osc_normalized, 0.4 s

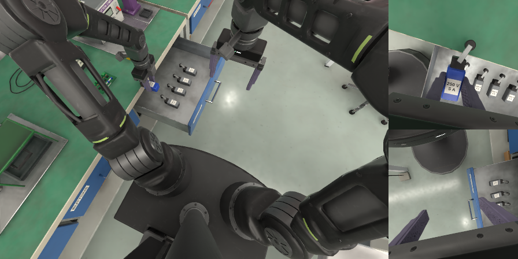R 387 58 1067, 0 0 -100, 0 100 0, 110. L 390 404 830, 0 0 -100, 100 8 0, 33. Camera 23 24 1524, 33 14 -93, 40 -92 0

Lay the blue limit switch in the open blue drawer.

[0.000, 0.000, 0.000, 0.000, 0.000, 0.000, -1.00, -0.111, -0.358, -0.405, 0.003, 0.007, -0.093, 1.00]
